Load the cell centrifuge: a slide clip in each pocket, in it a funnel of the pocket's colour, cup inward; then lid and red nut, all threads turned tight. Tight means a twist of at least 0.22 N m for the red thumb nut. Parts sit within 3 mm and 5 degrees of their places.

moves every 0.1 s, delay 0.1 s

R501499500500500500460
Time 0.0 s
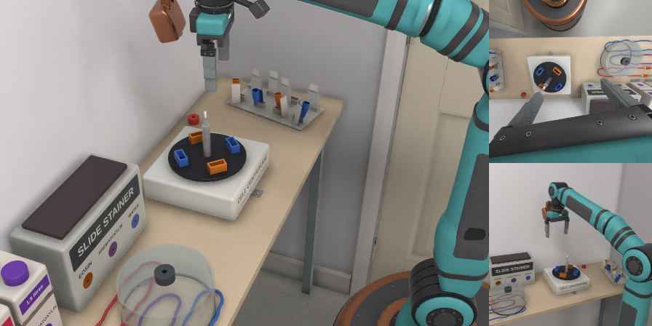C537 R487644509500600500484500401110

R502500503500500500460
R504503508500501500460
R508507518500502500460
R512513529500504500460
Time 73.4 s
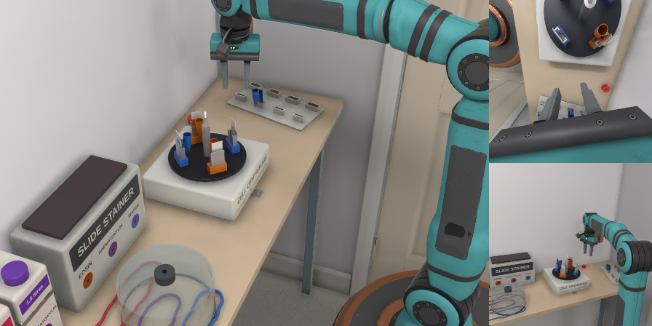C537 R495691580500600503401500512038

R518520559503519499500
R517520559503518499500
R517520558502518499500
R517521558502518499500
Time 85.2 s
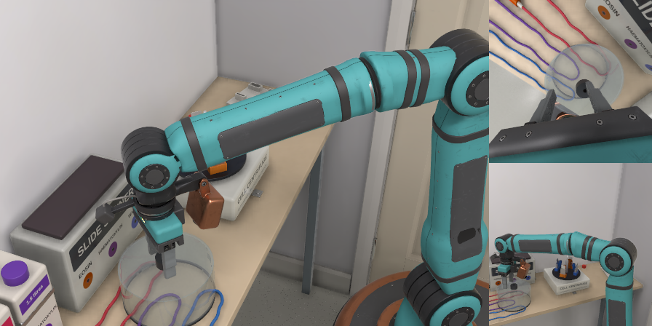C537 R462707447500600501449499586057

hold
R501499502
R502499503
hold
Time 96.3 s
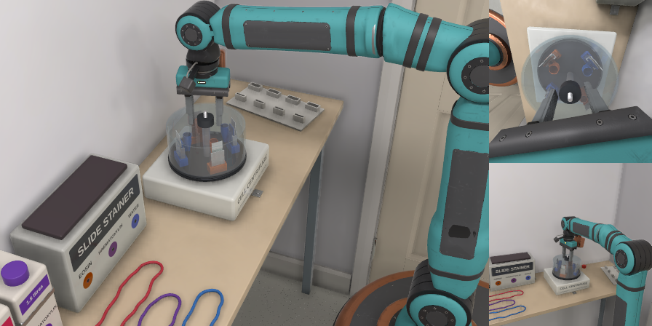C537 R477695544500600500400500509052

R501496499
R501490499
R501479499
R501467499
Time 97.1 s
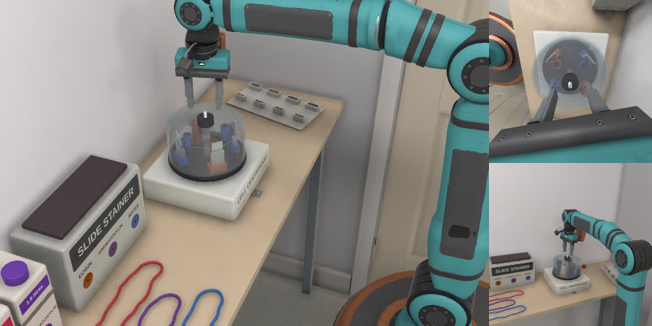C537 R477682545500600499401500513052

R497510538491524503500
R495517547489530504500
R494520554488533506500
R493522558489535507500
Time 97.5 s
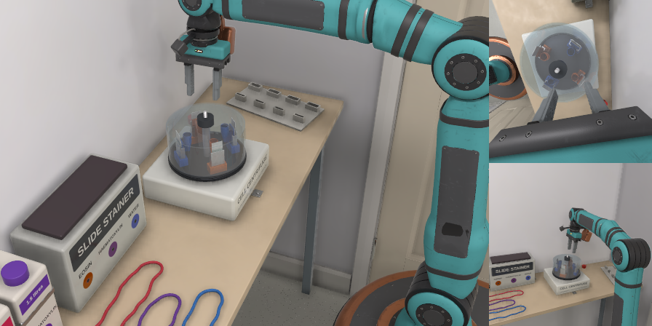C537 R476684557496599490407500537052

R494521559490536508500
R493521559491536509500
R492521559492536511500
R492521560493536512500
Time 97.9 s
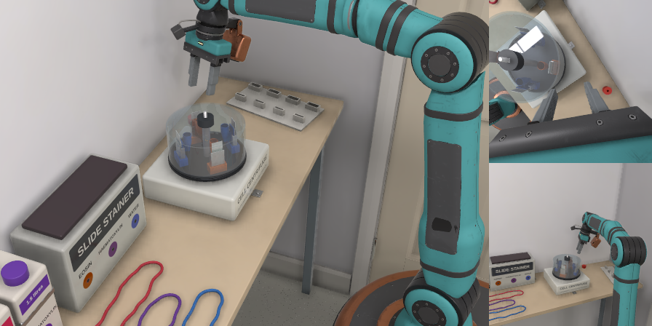C537 R473692577480596481432500573052

R493524559494535512500
R493529556496533512500
R494539548498528510500
R495548536499522508500
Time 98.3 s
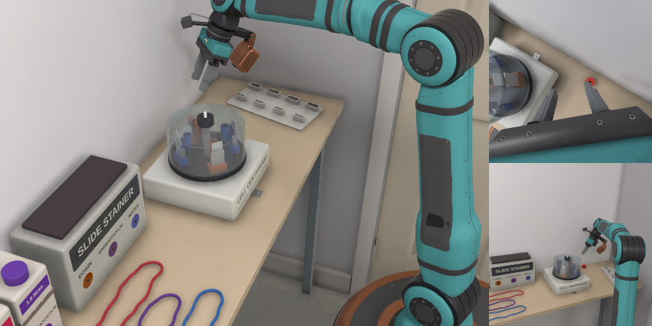C537 R469701599460590486468501595052

R497553523500514506500
R498554513500508503500
R500545505
R501532501501501500500
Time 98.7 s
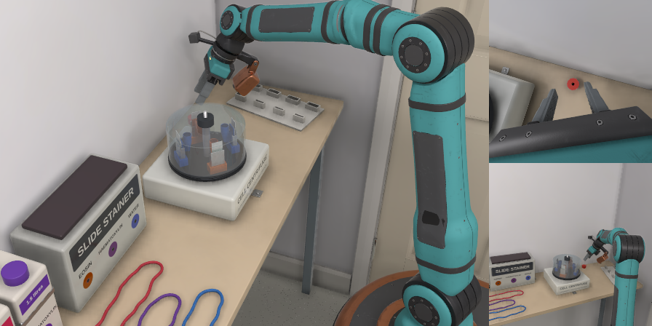C537 R468719609450587494489501599052

R501518499
R501507498
hold
hold
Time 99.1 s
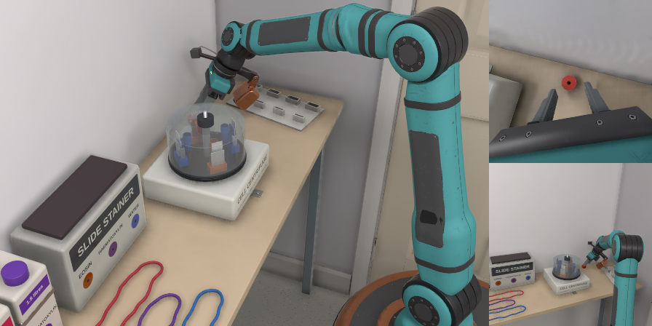C537 R468729610450587495490500599052

hold
R498501499
R496504498
R493509497
R492513497
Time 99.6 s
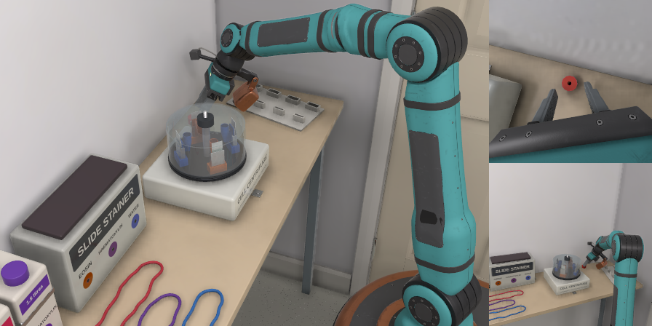C537 R467730609450587495490500599052

R492513498
R494510499
R497505499
hold
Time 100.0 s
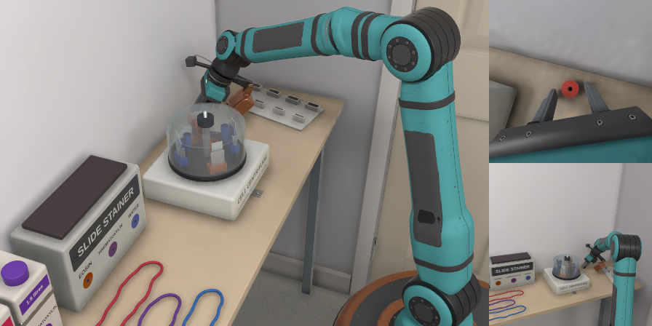C537 R464734609450587495490500599052

hold
R500498499500500500460
R500498499500500500460
R501498499500500500461
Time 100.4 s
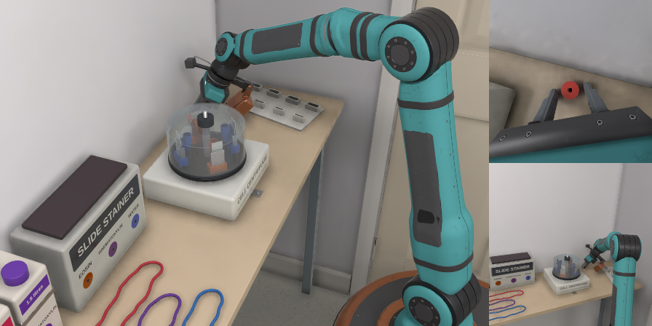C537 R464735609450587495490500599039

R501498499
R501497499
R501492499
R501485499
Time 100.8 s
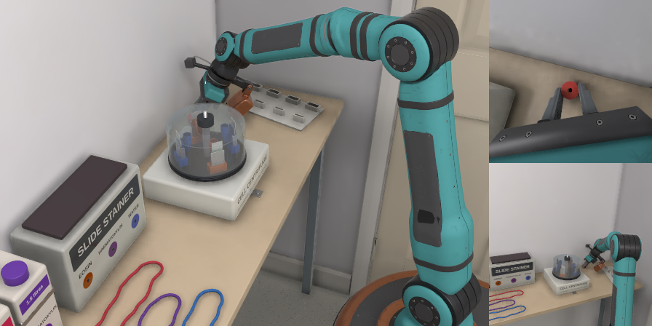C537 R464735609451587495490500599029

R501471498
R501458496
R502446489
R504441481
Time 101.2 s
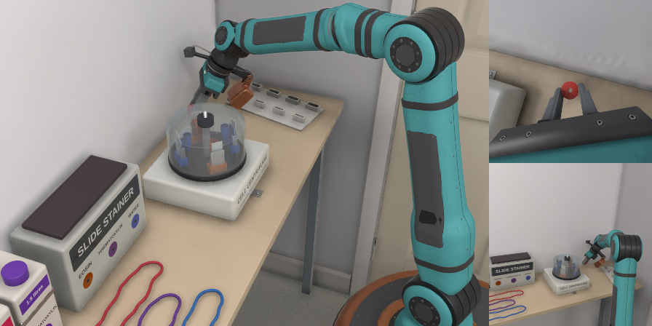C537 R464722608451587495490500599029

R507442469
R508447461500499501500
R510455452
R511460447
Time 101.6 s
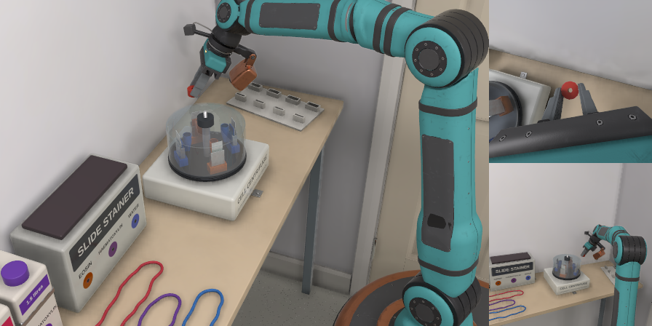C537 R467703596450587495489500599029

R511464444500499500500
R512465443
R512466443500498500500
R512466442
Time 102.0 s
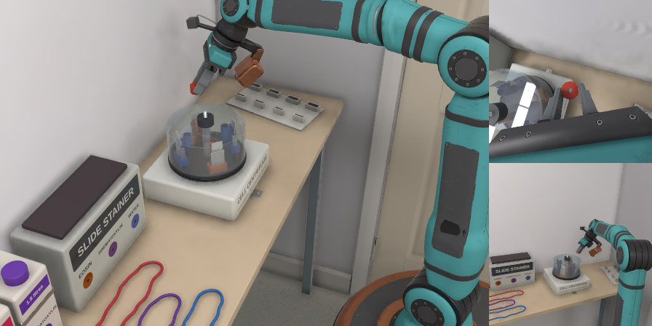C537 R471691576450587494488500599029

R512466443
R511467443
R511469445499499500500
R510475449
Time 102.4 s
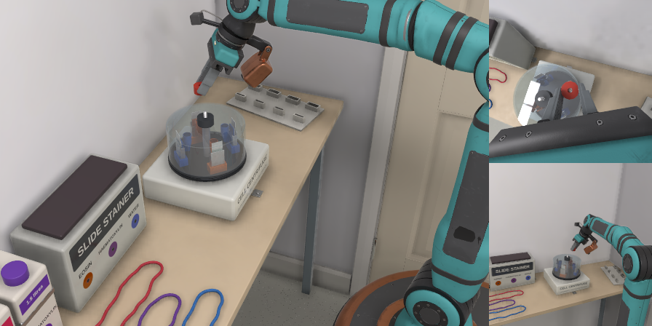C537 R474681559450587494488499599029

R509490459
R507506470500499500500
R504515483
R502516492
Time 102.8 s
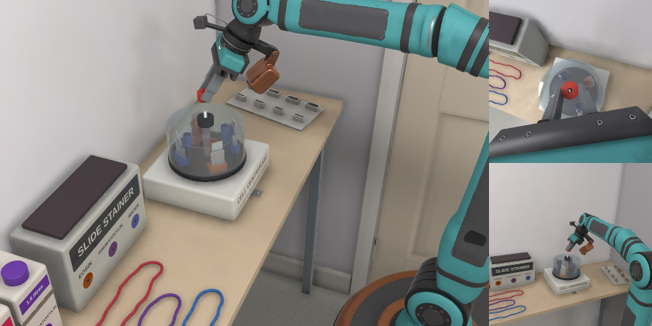C537 R477680545450587493487500599029

R501510498
hold
hold
R501499499
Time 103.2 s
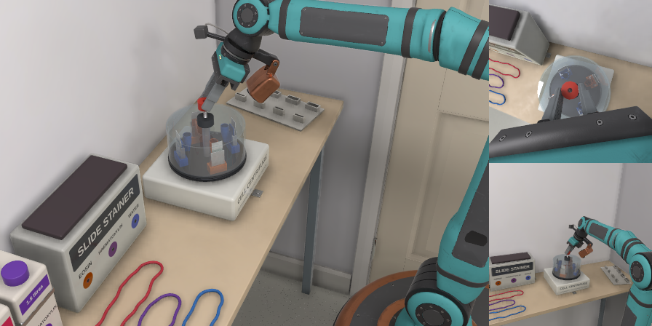C537 R477683544450587493486500599029

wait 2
R501501499
R501504500
R501505500
R500505500
R500504499
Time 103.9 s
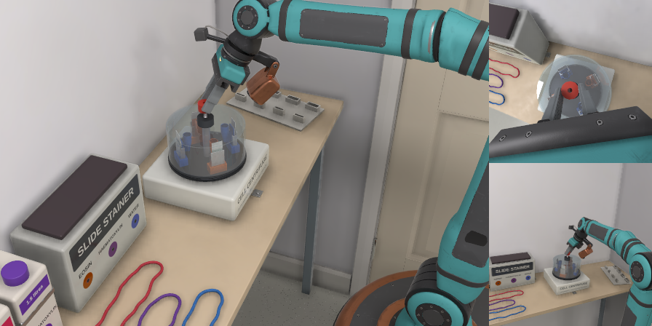C537 R477684544450587493486500599029

R501505499
R501506500
R501506500
R501504500
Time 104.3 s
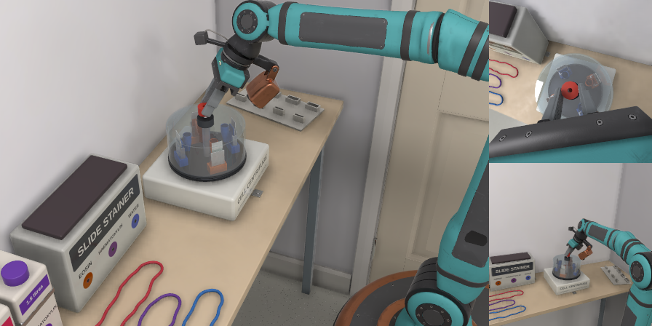C537 R477687544450587493486500599029

hold
hold
R500501500500500500515
hold
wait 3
